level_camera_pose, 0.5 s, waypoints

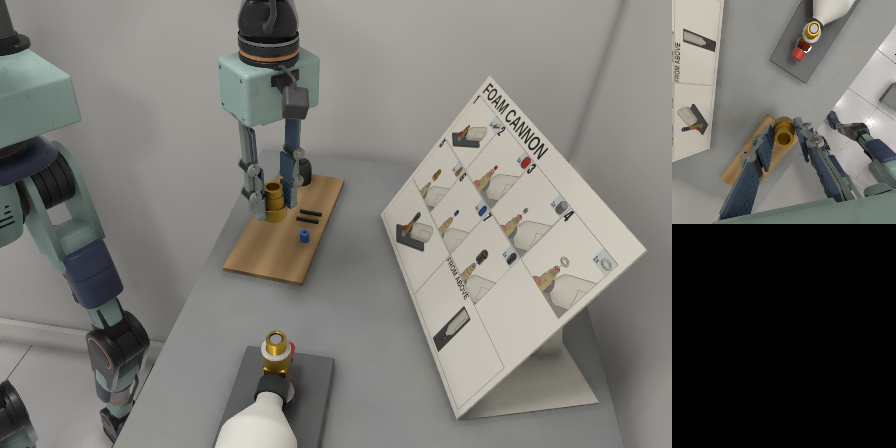R -61 417 587, 0 100 1, -78 0 -62, 34. Camera 620, 3 61 79, 100 -4 0
R485604397500600501422500438034

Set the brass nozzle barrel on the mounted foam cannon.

R488606359500600500455500411026
